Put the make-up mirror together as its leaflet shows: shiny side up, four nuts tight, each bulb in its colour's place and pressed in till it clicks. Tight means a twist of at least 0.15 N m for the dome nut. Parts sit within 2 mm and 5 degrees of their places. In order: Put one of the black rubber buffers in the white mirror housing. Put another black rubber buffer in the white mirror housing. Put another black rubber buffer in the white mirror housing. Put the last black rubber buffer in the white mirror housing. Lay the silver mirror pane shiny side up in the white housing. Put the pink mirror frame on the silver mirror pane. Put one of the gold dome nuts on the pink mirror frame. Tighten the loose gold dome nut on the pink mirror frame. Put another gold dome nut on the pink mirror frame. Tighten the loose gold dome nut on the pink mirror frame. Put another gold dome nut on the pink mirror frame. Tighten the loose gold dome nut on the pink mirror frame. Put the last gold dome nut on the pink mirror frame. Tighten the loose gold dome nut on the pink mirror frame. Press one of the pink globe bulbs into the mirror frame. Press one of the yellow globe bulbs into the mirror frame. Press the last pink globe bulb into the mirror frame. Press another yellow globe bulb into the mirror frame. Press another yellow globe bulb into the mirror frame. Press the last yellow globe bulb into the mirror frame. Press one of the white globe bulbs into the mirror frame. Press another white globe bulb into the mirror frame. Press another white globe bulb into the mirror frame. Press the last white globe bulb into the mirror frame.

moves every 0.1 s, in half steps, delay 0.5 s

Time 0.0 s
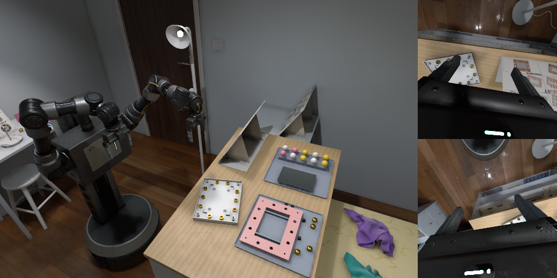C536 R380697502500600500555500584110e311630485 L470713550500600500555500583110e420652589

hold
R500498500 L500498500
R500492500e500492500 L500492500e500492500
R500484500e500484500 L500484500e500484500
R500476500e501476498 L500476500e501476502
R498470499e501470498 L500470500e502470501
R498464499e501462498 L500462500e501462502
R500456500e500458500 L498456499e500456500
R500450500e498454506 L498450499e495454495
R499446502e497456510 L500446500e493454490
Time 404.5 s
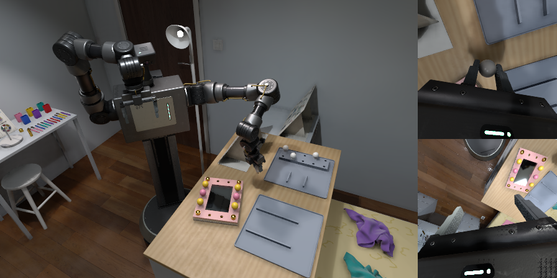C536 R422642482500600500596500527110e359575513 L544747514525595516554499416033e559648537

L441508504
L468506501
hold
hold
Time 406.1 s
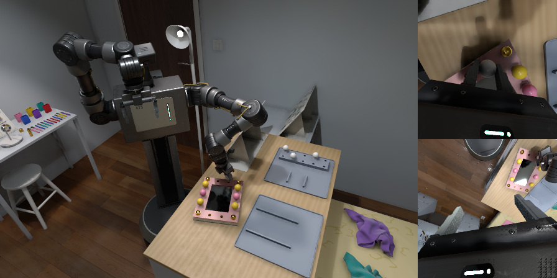C536 R422642482500600500596500527110e358575513 L511761514525596516555500416033e541659510

L500518500
hold
hold
hold
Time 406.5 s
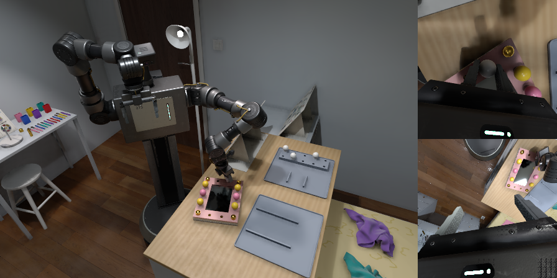C536 R422642482500600500596500527110e358575513 L511764514525596516555500416033e540662509

L500502500
L500498500
L500496500
hold
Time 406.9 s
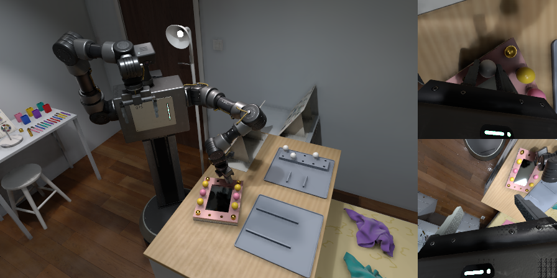C536 R422642482500600500596500527110e358575513 L510766514525595516555500416033e540663509

hold
L500500500e497494497
L500502500500500500515
L500504500500500500512
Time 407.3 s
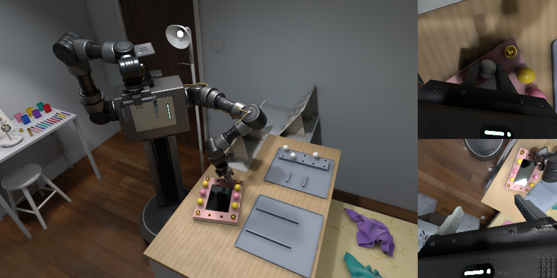C536 R422642482500600500596500527110e359575513 L510766514525596516555500416033e540663509

hold
hold
L500496500
L498476501
L499452502
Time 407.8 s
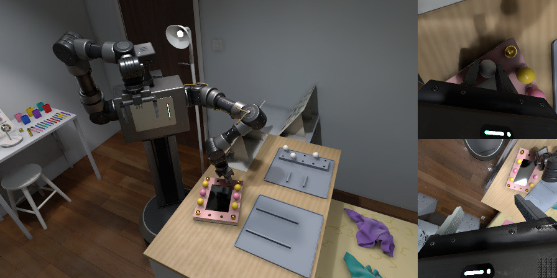C536 R422642482500600500596500527110e358574513 L510766514525596516555500416033e540662509

L516430502
L536426506
L566448510499500504500
L591476516496500505500e577474603
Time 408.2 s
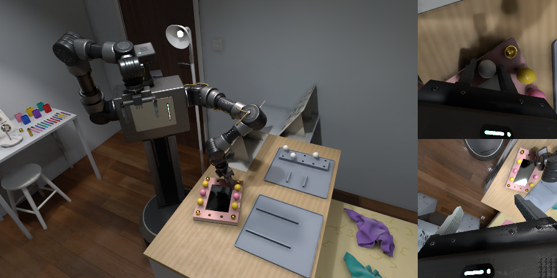C536 R422642482500600500596500527110e358575513 L511766514525596516555500416045e540661509

L607494520496500505500
L608500522496500505500
L605500526496500505500
L604500528497500503500
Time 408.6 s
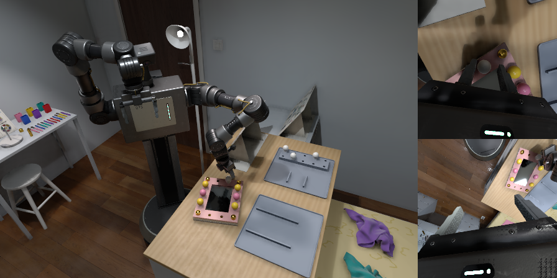C536 R422642482500600500596500527110e358575513 L515752515524596516554500416045e548650518

L603500533497500503500e536512614
L602500537496500505500
L598500543495500505500
L597500546495500505500
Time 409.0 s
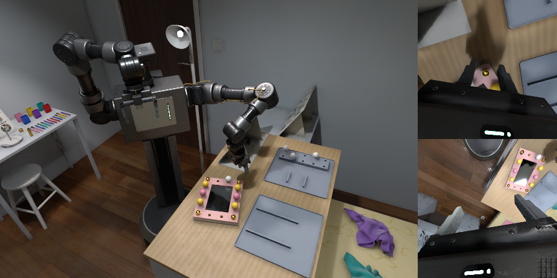C536 R422642482500600500596500527110e358575513 L537751519520597513555500416045e563650544

L593500552495500505500
L590500557496500505500
L584500563496500505500
L582500569496500505500
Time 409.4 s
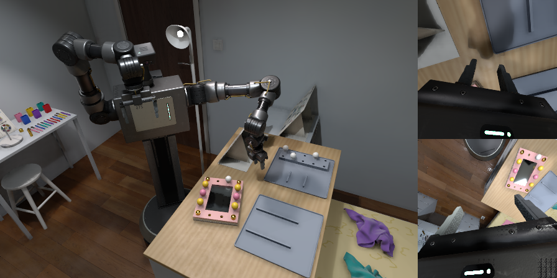C536 R422642482500600500596500527110e358574513 L559751526516598511555501416045e570654569

L574500575495500505500
Re499500502 L568500582495500505500e483526574
L560500590496500507500e483510568
L559498600496500507500e481496565
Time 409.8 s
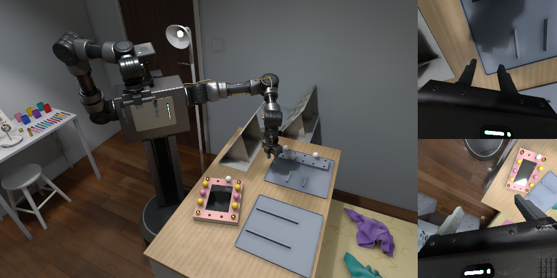C536 R422642482500600500596500527110e358574513 L578751537511599508555500416045e570662590

L549496599496500505500e481490561
L535498589496500505500e482482549
L522500575497500503500e486480542
L514498554498500501500e487480530
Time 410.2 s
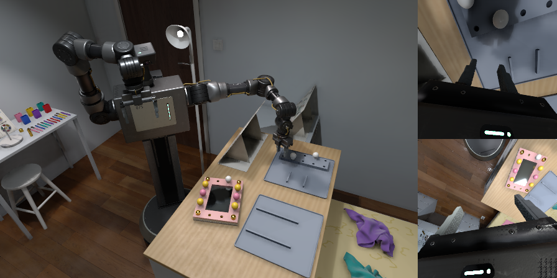C536 R422642482500600500596500527110e358574513 L592752553506600504555500416045e567668605

L507498527
hold
hold
hold
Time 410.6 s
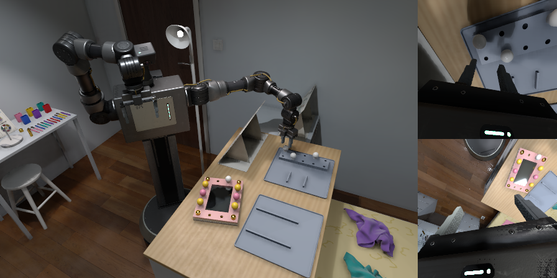C536 R422642482500600500596500527110e358574513 L602751573501600501555500416045e563665616

L499520502
L499542504
L501558502
L502564501
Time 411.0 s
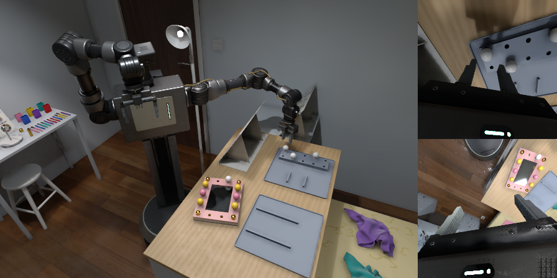C536 R422642482500600500596500527110e358574513 L603751578500600500555500416045e562663618

L500556500
L498544499
L498524499
L499508502500500500500
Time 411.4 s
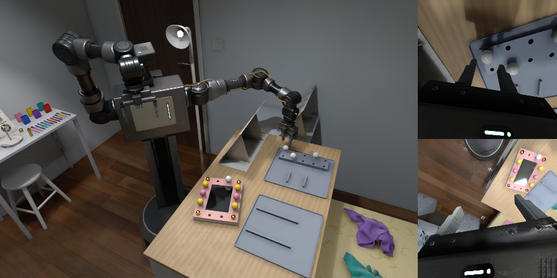C536 R422642482500600500596500527110e358574513 L603755579500600500555500416045e562664617

hold
L500498500500500500478
hold
hold
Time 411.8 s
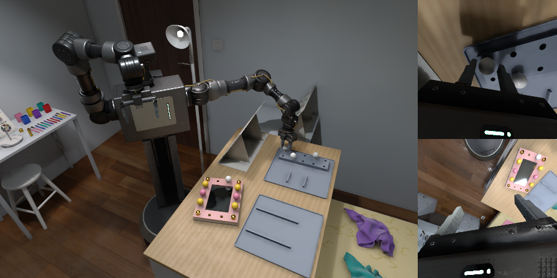C536 R422642482500600500596500527110e358574513 L603768579500600500555500416045e564665613

hold
hold
hold
L498476499
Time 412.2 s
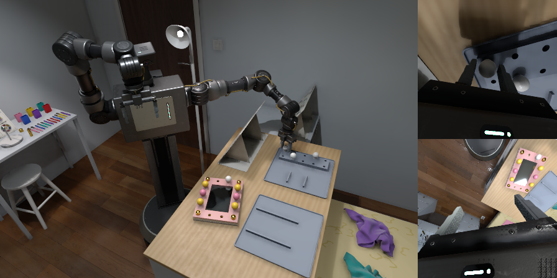C536 R422642482500600500596500527110e358574513 L603768579500600500555500416045e564665612

L497450497
L489426488
Re500502500 L476416476e492480521
Re500504500 L454432456500504500500e496474507
L435458436e503474490
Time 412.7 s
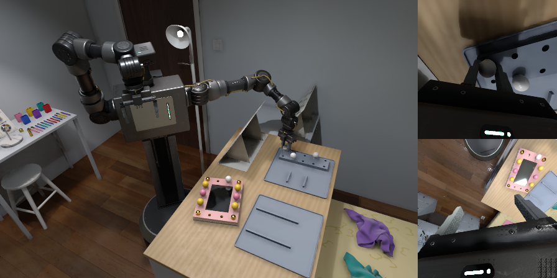C536 R422642482500600500596500527110e358574513 L603768579500600500555500416033e564665613

Re500500506 L424478424501506502500e509478476
L421488419e514490466
L419494421499506502500
L421492421
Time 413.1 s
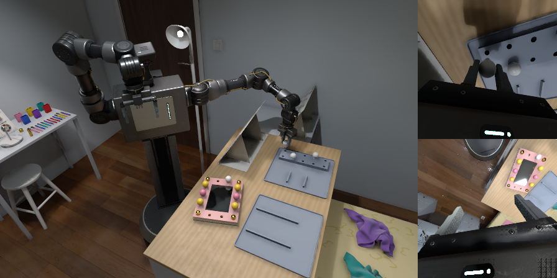C536 R422642482500600500596500527110e358574513 L601755576501600500555499416033e562663617

L421496421499506502500
L424498424
L440498439500504500500
L456498456
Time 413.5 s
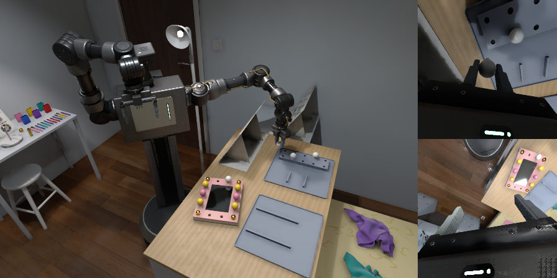C536 R422642482500600500596500527110e358574513 L586749562500600501552500414033e564658613

L466498467500502500500
L466500467499502502500
Re500502500 L462500460499504502500e507508454
L445500445e511504432
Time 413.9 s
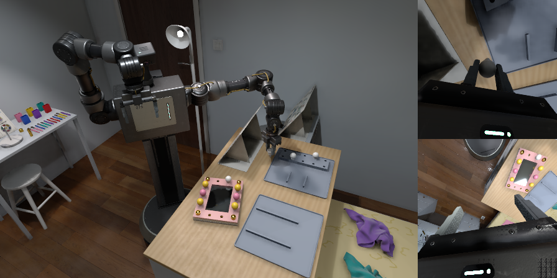C536 R422642482500600500596500527110e358574513 L569748544500600500549500413033e568663601

Re500500500 L428496425500504500500e509494403
Re498500499 L419498419502506501500e505484387
Re496500499 L421498421500506500500e497476385
L421498421500506500500e490468383
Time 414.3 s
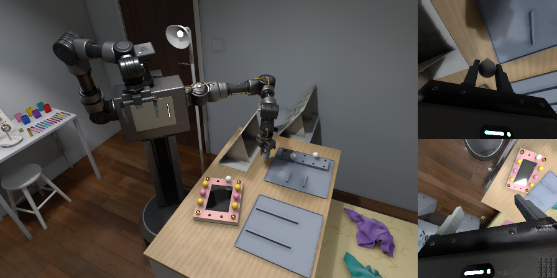C536 R422642482500600500596500527110e358574513 L561747537500600500547500412033e569666593

L422498424500506500500e480462380
L422498424e473462382
L422498424499504502500e462472385
L422500424499506502500e455472389
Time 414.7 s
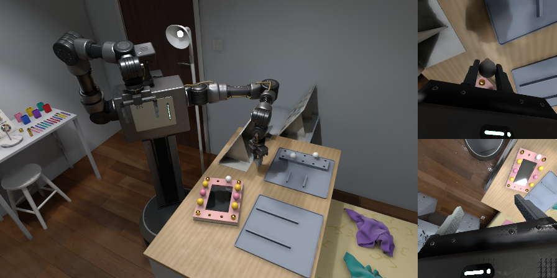C536 R422642482500600500596500527110e358574513 L547747522500600500544500410033e570663571

L421500421500506500500e448476390
L421498419500504500500e443486394
L420502423500504500500e440498404
L422502422498506499500e436502411
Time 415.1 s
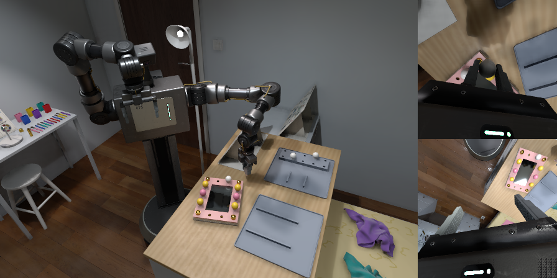C536 R422642482500600500596500527110e359574513 L530747506500600500541500409033e564656546

L422504424498506499500e430502416
L422504422499504502500e425500420
L422506424499504502500e427506429
L426508425498506499500
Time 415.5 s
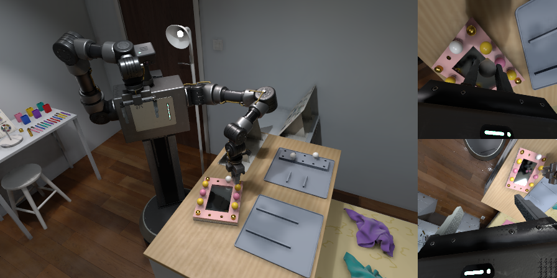C536 R422642482500600500596500527110e358574513 L514747489500600501538501407033e552653524

L432510433
L446508447500504500500
L462508464
L482504482
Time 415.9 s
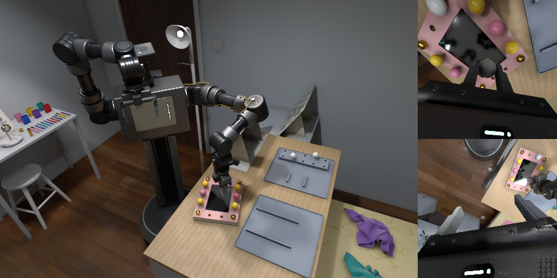C536 R422642482500600500596500527110e358574513 L497748473500600501534501406033e537654507

hold
hold
hold
hold
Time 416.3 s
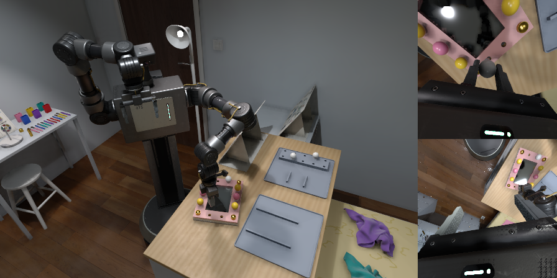C536 R422642482500600500596500527110e359575513 L484750460500600501531501405033e524656497

L500522500
L501544502
L501552502
L502546501498500499500
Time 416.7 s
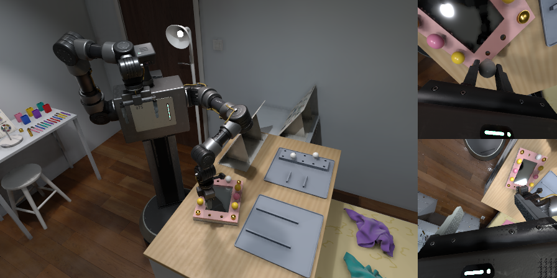C536 R422642482500600500596500527110e359575513 L483750459500600501531501405033e523656497

L499530502
L499516502
L498512501
L500516500
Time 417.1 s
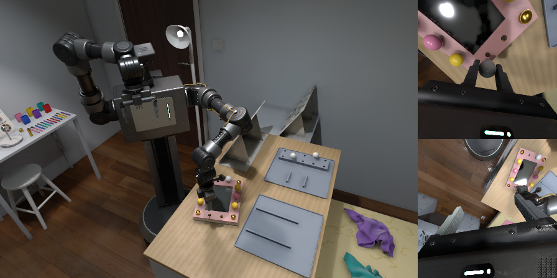C536 R422642482500600500596500527110e359575513 L483756459500600501531501405033e523661496

L500518500e495506496
L502518501
L499518502
L499518502
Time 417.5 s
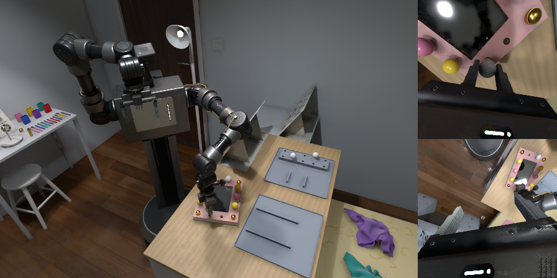C536 R422642482500600500596500527110e359575513 L483762459500600500531500405033e522665496

hold
L499508502
hold
hold
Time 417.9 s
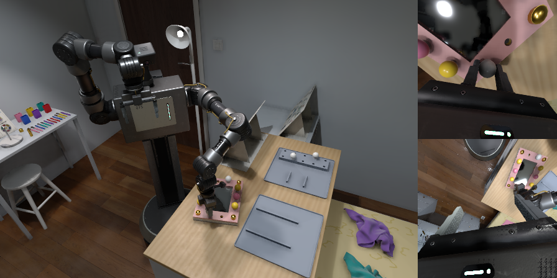C536 R422642482500600500596500527110e358574513 L483765459500600500531500405033e522666496

L499502502
L500498500
hold
L500496500
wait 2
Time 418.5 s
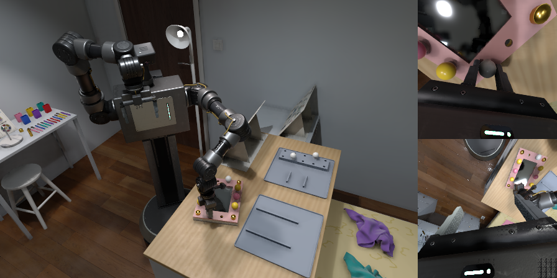C536 R422642482500600500596500527110e358574513 L483767459500600500531500405033e521667495

L500500500
L500504500500500500514
L500504500500500500512
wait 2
L500496500
L499476502
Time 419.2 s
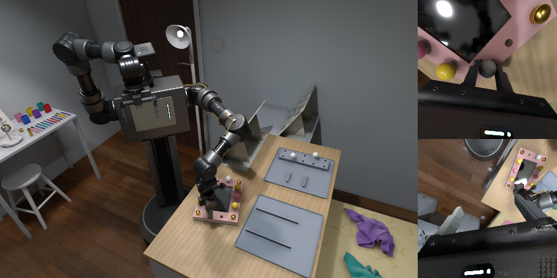C536 R422642482500600500596500527110e358574513 L483767459500600500531500405033e521667495

L501450502
L513428512500494500500
L530422525502488501500
L556448545503478503500e562462545
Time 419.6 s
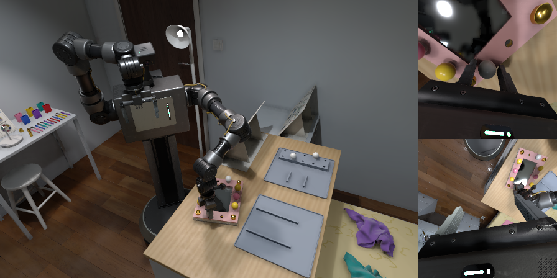C536 R422642482500600500596500527110e358574513 L483767459500600500531500405045e521667495

L576478561505468504500e575482557
L588496571507462504500e581496567
L590500571508462502500
L588504571508464502500
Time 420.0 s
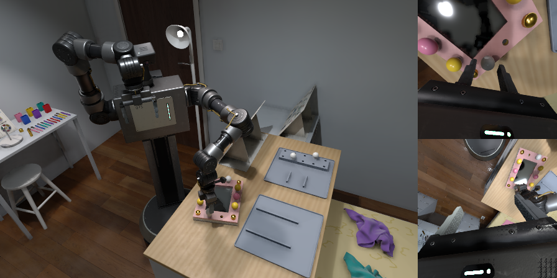C536 R422642482500600500596500527110e358574513 L486754461500600500535500406045e527659499

L586500570508464502500
L586498570506464500500
L587500573506464500500
L588500571508464500500
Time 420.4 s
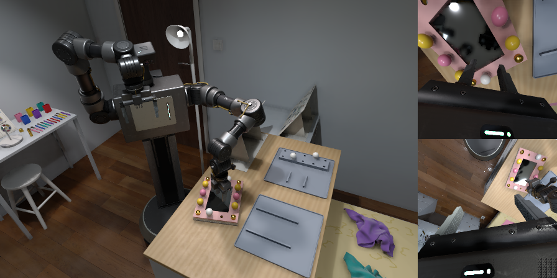C536 R422642482500600500596500527110e358574513 L503751475497600504557504418045e543657512

L588500571508464500500e542498585
L588500571508464500500
L584500570508466500500
L586500570509464498500
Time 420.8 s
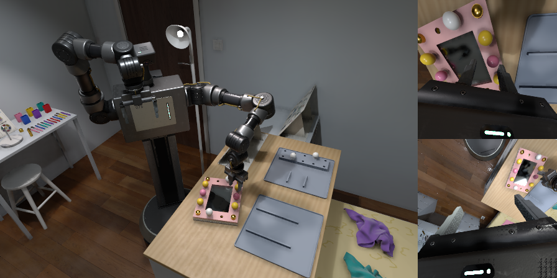C536 R422642482500600500596500527110e358574513 L519751488496600507574508434045e554658525

L588500569509464496500
L587500568509464498500
L586500570509464498500
L586500570509464496500e508500559
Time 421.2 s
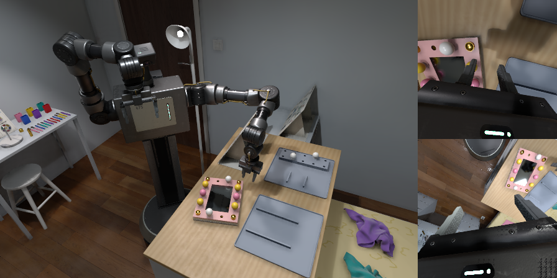C536 R422642482500600500596500527110e358575513 L540751504492599511590512459045e565659548

L586500570509466496500
L586498570509466496500
L587500568510466495500
L588500569510464495500
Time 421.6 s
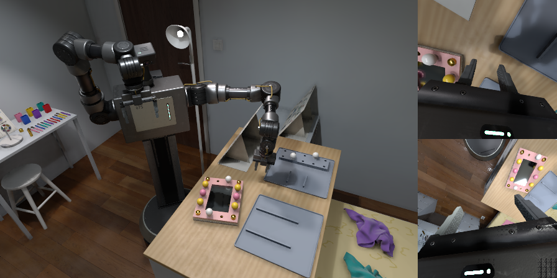C536 R422642482500600500596500527110e358574513 L556751517490598514597513481045e569660561

L588500571510464495500
L586500570510466495500
L588500569510466495500
L587500566512466493500
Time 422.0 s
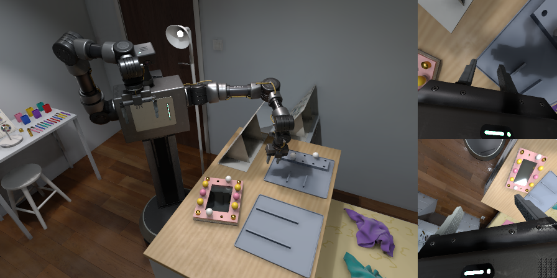C536 R422642482500600500596500527110e358574513 L574751532487598518599511507045e570661573

L582500563512468493500
L565498550510476495500
L548500537505482495500
L526500518
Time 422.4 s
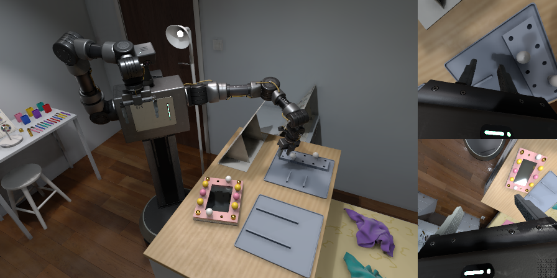C536 R422642482500600500596500527110e358574513 L595751549485597521593507536045e570661577

hold
L501498498502500499500
hold
hold
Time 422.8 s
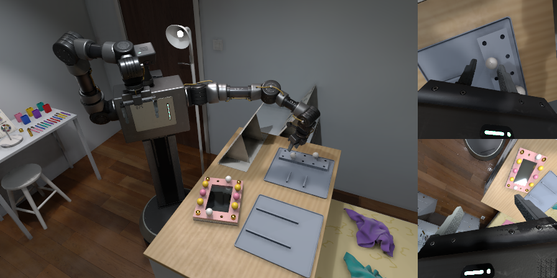C536 R422642482500600500596500527110e358574513 L609751560483596524584501554045e570664569

L500522500e499502496
L500544500e497514489
L500556500e496528484
L501562498
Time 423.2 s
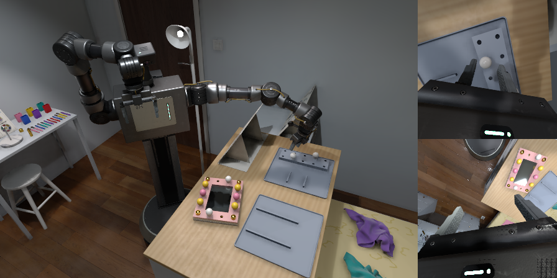C536 R422642482500600500596500527110e358574513 L610751560484595525584500555045e570664567

L500556500
L499544498
L500524500
hold
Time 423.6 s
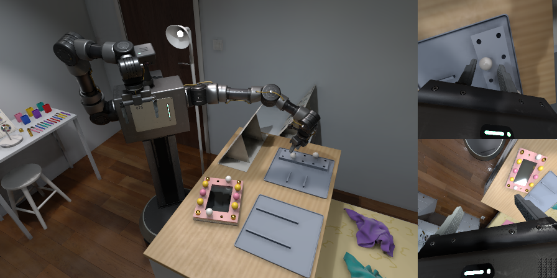C536 R422642482500600500596500527110e359574513 L610759560483595525584500555045e569667565

hold
L500498500498500499478
L500500500
hold
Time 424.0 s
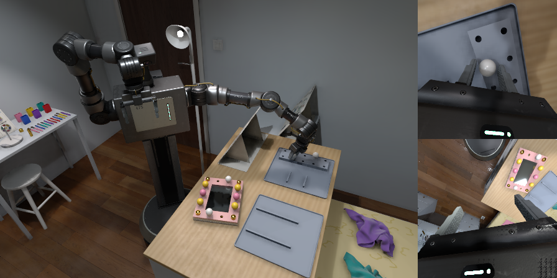C536 R422642482500600500596500527110e358575513 L610768560483595525584500555045e569673562

hold
hold
hold
hold
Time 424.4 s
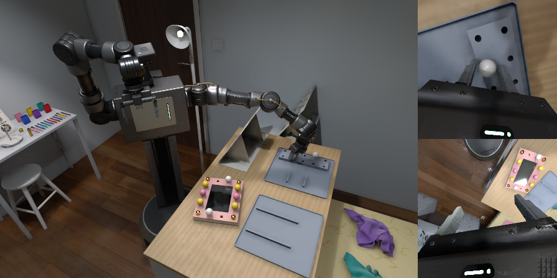C536 R422642482500600500596500527110e358575513 L610768560484596524584500555040e569673563

hold
L500474500
L499448498
L492424485
L483416466
L476430437
L471454411
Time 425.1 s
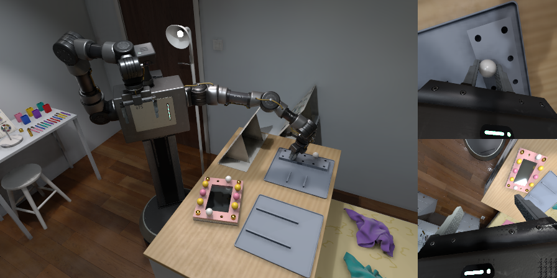C536 R422642482500600500596500527110e358575513 L610768560484596524584500555033e569673563

L466476395
L460484391
L455490396
L449492400
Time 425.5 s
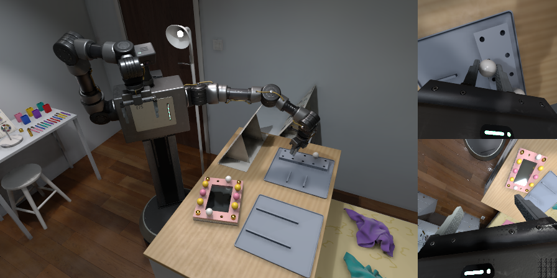C536 R422642482500600500596500527110e359574513 L608753556484596524584500555033e570663565

L444494403
L441496402
L438498405e470484437
L433498408e471484442
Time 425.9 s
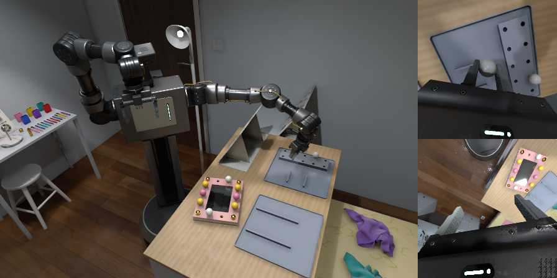C536 R422642482500600500596500527110e359575513 L602748537484596525584500555033e567661554

L427496413e470488446
L424496416e467490447
L421498419e467488449
L418500423
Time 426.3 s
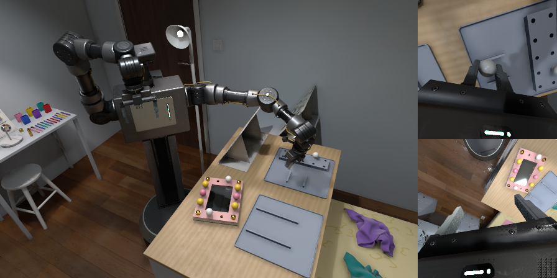C536 R422642482500600500596500527110e358574513 L589747514484596525584500555033e561659537

L413498425
L410500431e463492454
L408498436e461488456
L405498440e462494458
